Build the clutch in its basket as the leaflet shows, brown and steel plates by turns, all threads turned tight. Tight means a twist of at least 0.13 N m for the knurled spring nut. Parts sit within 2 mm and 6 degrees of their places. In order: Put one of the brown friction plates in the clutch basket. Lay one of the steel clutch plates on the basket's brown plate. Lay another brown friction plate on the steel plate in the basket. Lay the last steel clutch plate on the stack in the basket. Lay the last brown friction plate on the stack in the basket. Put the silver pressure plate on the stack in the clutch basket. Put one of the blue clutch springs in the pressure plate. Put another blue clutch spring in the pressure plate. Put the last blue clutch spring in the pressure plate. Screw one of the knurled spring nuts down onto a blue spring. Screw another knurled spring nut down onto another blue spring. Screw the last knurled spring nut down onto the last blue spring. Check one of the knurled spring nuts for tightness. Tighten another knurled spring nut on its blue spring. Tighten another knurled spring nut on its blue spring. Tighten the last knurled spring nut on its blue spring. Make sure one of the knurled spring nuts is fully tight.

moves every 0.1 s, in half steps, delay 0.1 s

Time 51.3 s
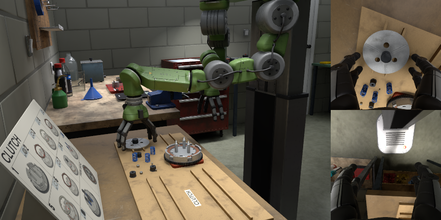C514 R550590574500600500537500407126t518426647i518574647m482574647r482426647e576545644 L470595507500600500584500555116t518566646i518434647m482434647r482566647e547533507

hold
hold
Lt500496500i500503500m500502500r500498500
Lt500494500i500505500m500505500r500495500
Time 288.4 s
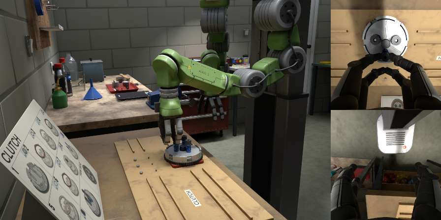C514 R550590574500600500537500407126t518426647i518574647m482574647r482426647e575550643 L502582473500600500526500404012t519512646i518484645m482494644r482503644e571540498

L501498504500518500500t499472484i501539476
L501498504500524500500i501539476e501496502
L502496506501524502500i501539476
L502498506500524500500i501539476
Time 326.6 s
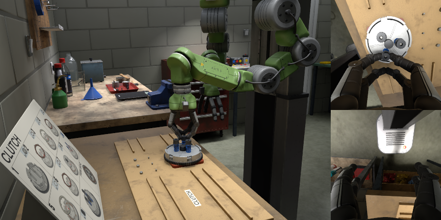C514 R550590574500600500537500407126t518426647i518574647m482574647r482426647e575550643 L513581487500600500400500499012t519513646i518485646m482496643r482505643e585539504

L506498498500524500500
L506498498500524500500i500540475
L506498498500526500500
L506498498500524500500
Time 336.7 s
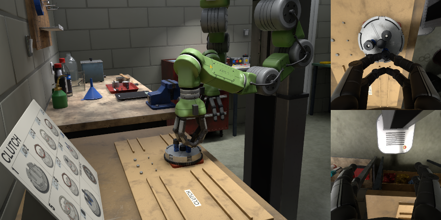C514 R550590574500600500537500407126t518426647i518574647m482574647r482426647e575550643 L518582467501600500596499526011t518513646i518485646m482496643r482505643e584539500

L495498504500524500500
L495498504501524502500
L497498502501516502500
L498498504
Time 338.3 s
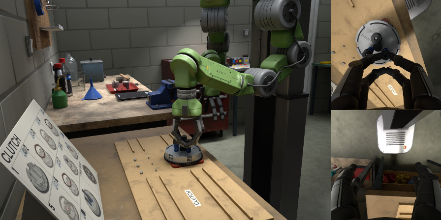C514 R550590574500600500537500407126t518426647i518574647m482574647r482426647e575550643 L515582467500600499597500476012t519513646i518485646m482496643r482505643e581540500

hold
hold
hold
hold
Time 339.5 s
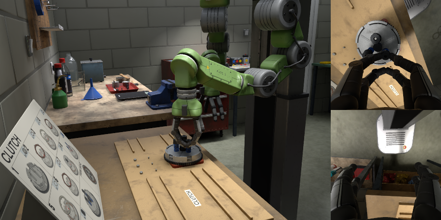C514 R550590574500600500537500407126t518426647i518574647m482574647r482426647e575550643 L515582467500600500597500475012t519513646i518485646m482496643r482505643e582541500

Li502540475
Li502540475
Li502540475
Li502540475
Li502540475
Li502540475
Li502540475
Lt499477488i502531483m500525485r500476485
Lt500492497i501512496m500509496r500491496
Lt500501500i500499500m500499500r500501500
Lt500501500
Lt500501500i500498500m500499500r500501500
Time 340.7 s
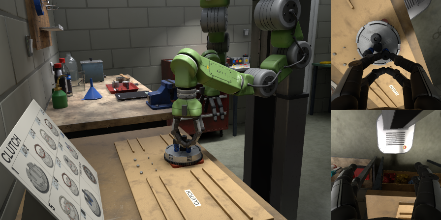C514 R550590574500600500537500407126t518426647i518574647m482574647r482426647e575550643 L515581467500600500597500475015t519515647i518484647m482494644r482507644e582540500

Lt500501500i500498500m500498500r500501500
Lt500505499i500494500m500493500r500507500
Lt500507499i500492500m500489501r500510501
Lt500505500i500491500m500489502r500511502
Lt500501500i500490501m500492502r500508502
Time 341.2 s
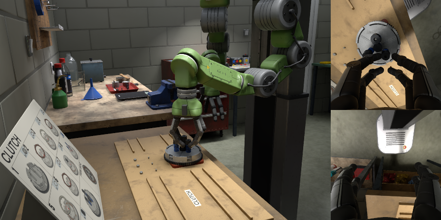C514 R550590574500600500537500407126t518426647i518574647m482574647r482426647e575550643 L515581467500600500597500475023t519521646i518482645m482486645r482514644e582540500

Li500489501m500495501
Li500489502m500497501r500503501
Li500489502
Li500489502
Li500488502
Li500487503
hold
Li500487503
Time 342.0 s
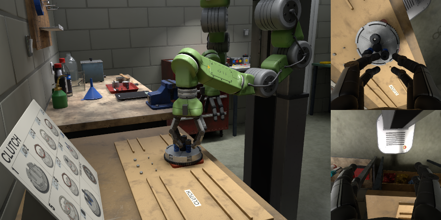C514 R551590574500600500537500407126t518426647i518574647m482574647r482426647e575550643 L515581467500600500597500474026t519521646i518479646m482479647r482521646e582540500

Li500486503
hold
Li500486503
Li500486503
hold
L497502502499486498500i500485502
L504500502499456498500i500485502
L508500501500428500500
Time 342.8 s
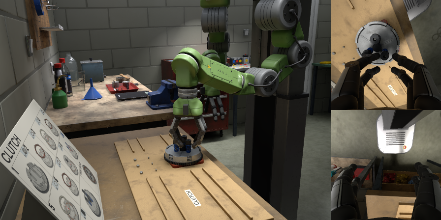C514 R551590574500600500537500407126t518426647i518574647m482574647r482426647e575550643 L516581468500600500598500480026t519521646i518479646m482479647r482521646e582540500

L510502500500414500500i500485502
L511502502500412500500e512490506
L512500503499412498500i500495501e512498506
L514500505500412500500i500509499e511502505
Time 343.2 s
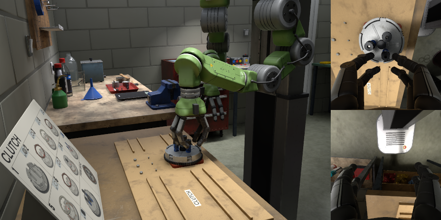C514 R550590574500600500537500407126t518426647i518574647m482574647r482426647e575550643 L518581468500600500593500538040t519521646i518465649m482479647r482521646e585537501

L512500509500414500500i500514498e512498506
L510500510500428500500t500496500i500507498m500504500r500496500e509502506
L506498505500458500500i500507499m500505500
Lt500496500i500506499m500505500r500495500
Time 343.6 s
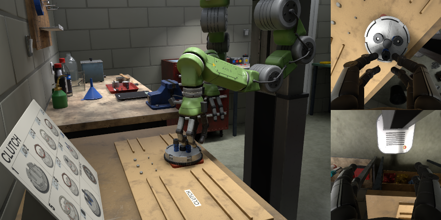C514 R550590574500600500537500407126t518426647i518574647m482574647r482426647e575550643 L520581470500600500559500581028t519519646i518475647m482480647r482520646e587537502

L500500500500500500500t500496500m500505500r500495500
L500502500t500496500i500505500m500505500r500495500
L500502500500504500500t500496500i500504500m500505500r500495500
Lt500501500i500504500m500505500r500495500
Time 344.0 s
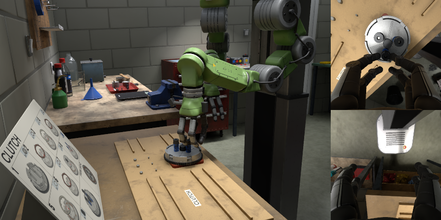C514 R550590574500600500537500407126t518426647i518574647m482574647r482426647e575550643 L520581470500600500558500582018t519515647i518481646m482486647r482514646e587538502

Li500505500
L500500497500504500500t500496498i500505498m500505498r500495498
L500500497500510500500t500483494i500521491m500520490r500481490
L499500498500516500500t500473486i500534480m500532478r500468479
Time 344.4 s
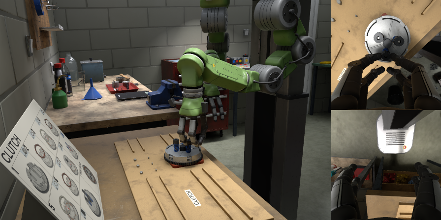C514 R550590574500600500537500407126t518426647i518574647m482574647r482426647e575550643 L520581469500600500560500580016t519515646i518484646m482492646r482508646e587538502

L499500498500520500500t500470483i500539475m500534475r500467476
L498498497500524500500i500539475m500533476r500467477
L498498497500524500500m500532477
L498498497500520500500t499472484i500539476r500468478
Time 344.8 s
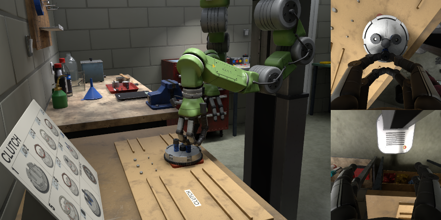C514 R550590574500600500537500407126t518426647i518574647m482574647r482426647e575550643 L520582469500600500572500570012t519513646i518485646m482496643r482505643e586538502

L499498498500512500500
hold
hold
hold
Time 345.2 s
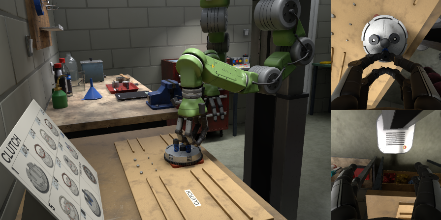C514 R550590574500600500537500407126t518426647i518574647m482574647r482426647e575550643 L519582469500600500576500565012t519513646i518485646m482496643r482505643e586539502

hold
L499498498
hold
hold
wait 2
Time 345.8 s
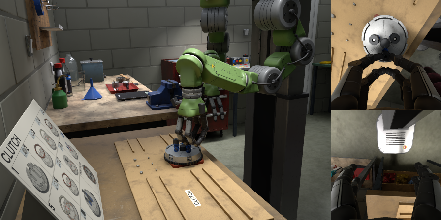C514 R550590574500600500537500407126t518426647i518574647m482574647r482426647e575550643 L519582469501600500576500565012t519513646i518485646m482496643r482505643e586539501

hold
hold
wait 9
L497498500500514500500
L496498498500526500500
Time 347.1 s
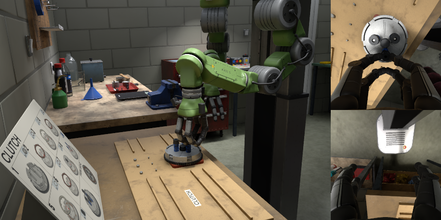C514 R550590574500600500537500407126t518426647i518574647m482574647r482426647e575550643 L519582469501600500576500565012t519513646i518485646m482496643r482505643e586539501

L495498496501532502500
L495498496501530502500
L496498498500520500500
hold
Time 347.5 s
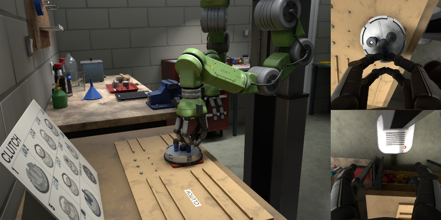C514 R550590574500600500537500407126t518426647i518574647m482574647r482426647e575550643 L519582468500600500587500549012t520513646i518485646m482496643r482505643e585540501

Li501538477
hold
hold
Li501538477
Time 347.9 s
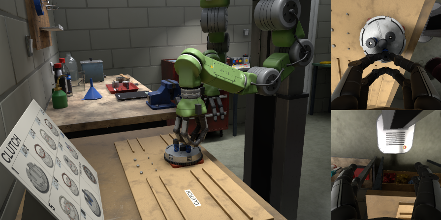C514 R550590574500600500537500407126t518426647i518574647m482574647r482426647e575550643 L518582468501600500589499546012t520513646i518485646m482496643r482505643e584540501

Li501538477
Li501538477
Lt499471483i501538477
Li502538477
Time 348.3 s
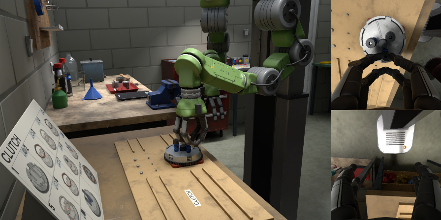C514 R550590574500600500537500407126t518426647i518574647m482574647r482426647e575550643 L518582468501600500589499546012t519513646i518485646m482496643r482505643e584540501

Li502538477
Li502538477
Li502538477
Li502538477
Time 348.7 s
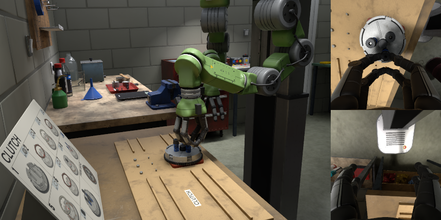C514 R550590574500600500537500407126t518426647i518574647m482574647r482426647e575550643 L518582468501600500589499546012t519513646i518485646m482496643r482505643e584540501

Li502538477
Li502538477
Li502538477
Li502538477
Li502538477
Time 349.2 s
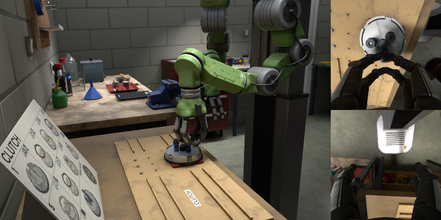C514 R550590574500600500537500407126t518426647i518574647m482574647r482426647e575550643 L518582468501600500589499546012t519513646i518485646m482496643r482505643e584540501

Li502538477
Li502538477
Li502538477
Li502538477
Li502538477
Li502538477
Li502538477
L500498500501504502500i502538477
L497498500501514502500i503538477
L496498498500524500500i503538477
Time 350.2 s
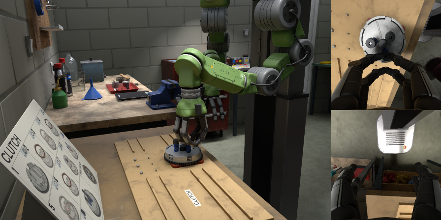C514 R550590574500600500537500407126t518426647i518574647m482574647r482426647e575550643 L518582468500600500589500545012t519513646i518485646m482496643r482505643e584540501

L494498499500528500500i503538477e496494498
L494498499500526500500t498471483i503538477
L497498500500516500500i503538477
Li503538477
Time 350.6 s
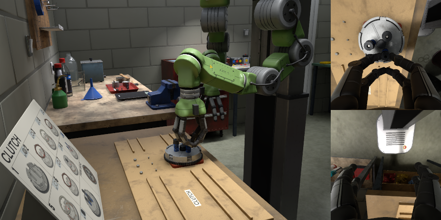C514 R550590574500600500537500407126t518426647i518574647m482574647r482426647e575550643 L518582468501600500596499529012t520513646i518485646m482496643r482505643e584539500

L498498504501502502500i503538477
Li503538477
Li503538477
Li503538477
Li503538477
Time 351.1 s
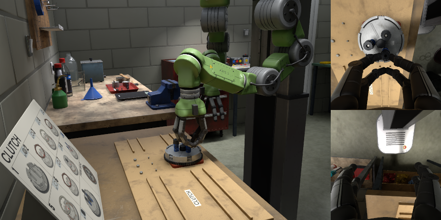C514 R550590574500600500537500407126t518426647i518574647m482574647r482426647e575550643 L518582467500600500596500526011t517512645i518485646m482496643r482505643e584539500

Li502538477
L501498502500500500500i502538477
Lt501472483i502538477
Li502538477
Li502538477
Lt500478489i502530485m500525484r500475485
Lt500492497i501511496m500509496r500491496
Lt500501500i500499500m500499500r500501500
L500500503t500501500m500498500r500502500
Lt500501500i500499500m500497500r500503500
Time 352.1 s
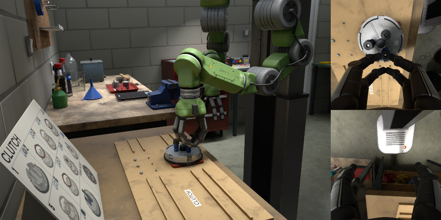C514 R550590574500600500537500407126t518426647i518574647m482574647r482426647e575550643 L518581467501600499596500526013t518513646i518484646m482494644r482506644e584539500

Lt500501500i500499500m500497500r500503500
Lt500505500i500495500m500492501r500508501
Lt501507500i500493500m500489502r500510502
Lt501507500i500495500m500489502r500510502
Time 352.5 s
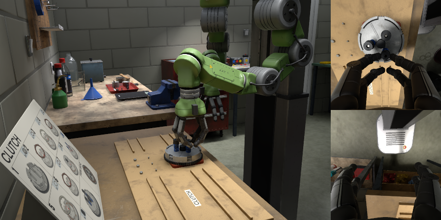C514 R550590574500600500537500407126t518426647i518574647m482574647r482426647e575550643 L518581467500600500596500526019t518516646i518481646m482490644r482510644e584539500

Lt501502500i500499500r500507501
Li500502500r500504501
hold
hold
